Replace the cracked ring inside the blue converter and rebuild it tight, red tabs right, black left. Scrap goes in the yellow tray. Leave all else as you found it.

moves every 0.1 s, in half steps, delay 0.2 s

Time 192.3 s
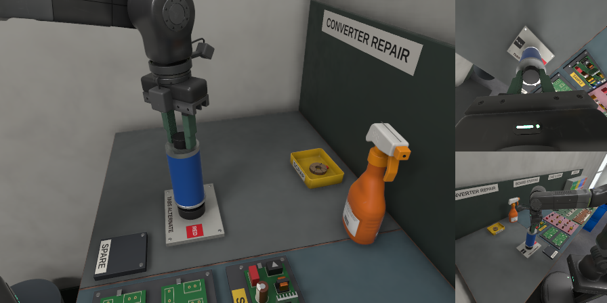C534 R475579374500600500584500446037e402486327

R498500499500494500500
R498500499500456500500
R498500499500416500500
R498498499500396500500
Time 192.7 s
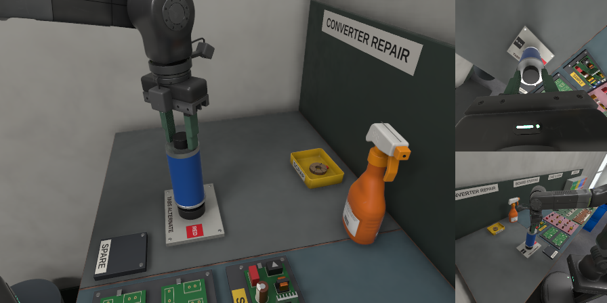C534 R475579374500600500585500447043e402486327

R498498499498394499500
R498498499498394499500
R497498500500400500500
R498500499500436500500
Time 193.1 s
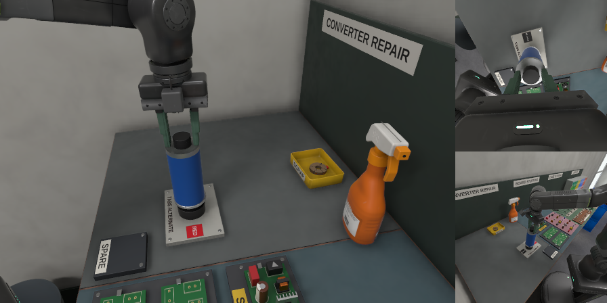C534 R475579374500600500597500524043e402486327

R498500499
hold
R498498499500500500460
R498498499500500500460
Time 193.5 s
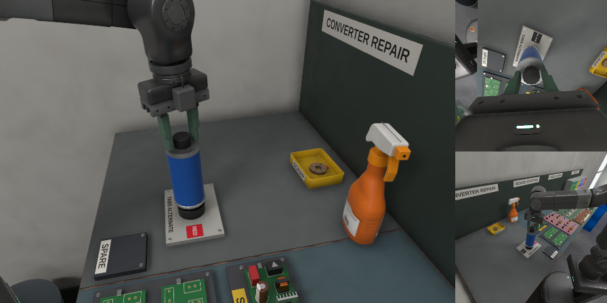C534 R475579374500600500581500558043e402486327

R498498499500500500460
hold
R498500499500500500461
hold
hold
